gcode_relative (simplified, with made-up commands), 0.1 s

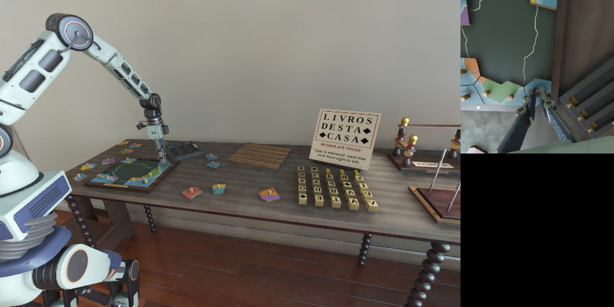R 419 -330 45, 0 0 -100, 100 -5 0, 11. Base. Camera -556 -602 488, 91 -5 -42, -9 -99 -7

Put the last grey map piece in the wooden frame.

G91 G1 X0.0 Y0.0 Z0.0 A0.0 B0.0 C0.0 S6.9
